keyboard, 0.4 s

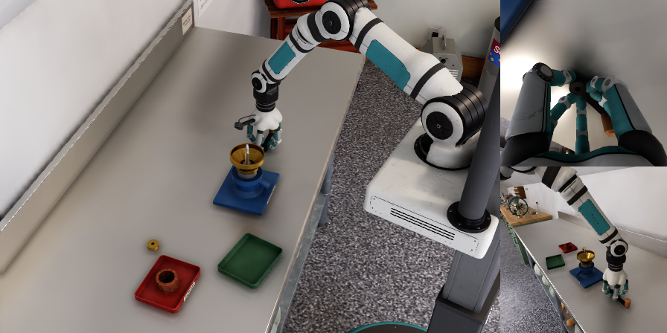R 52 1321 1615, 0 100 0, 35 0 94, 28, tips 0 -33 145, 13 -2 143, 13 10 143, -13 10 144, -13 -2 142. Base. Camera 1335, 0 66 75, 100 0 0

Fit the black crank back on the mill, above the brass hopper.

> a4 r52 s15 x15 index 0 -1 1 middle 0 1 1 ring 0 1 1 little 0 -1 0
